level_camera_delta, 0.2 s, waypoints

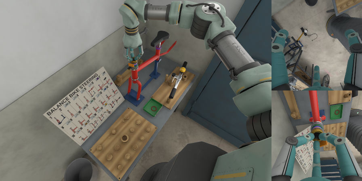R -31 509 564, -1 100 1, 22 1 -97, 14, tips 0 -16 147, 13 7 146, -13 7 146. L -306 304 -158, 0 100 0, 57 0 82, 142, tips 0 82 147, 71 -41 147, -71 -41 147. Base. Camera 897, -3 82 57, 100 3 0

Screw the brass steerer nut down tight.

R503506501499570499505t500497501i500500501m496503502 L500500501500500500500 B500500500
